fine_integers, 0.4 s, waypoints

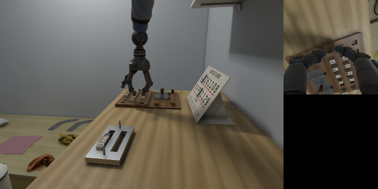R 578 -665 884, -1 2 -100, 36 93 1, 71, tips 0 -24 177, 15 21 178, -15 118 160. Base. Camera -299 -848 1122, 94 18 -27, 19 -98 -1
57786,-66501,88408,-5709,-30762,-274,7089,0,-2399,17672,1517,2053,17783,-1517,11827,16032,0,0,0

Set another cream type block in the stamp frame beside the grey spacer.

66605,-67356,87908,-5488,-30929,19,7075,0,-2394,17615,1517,2050,17821,-1517,11852,16014,39,-10,3
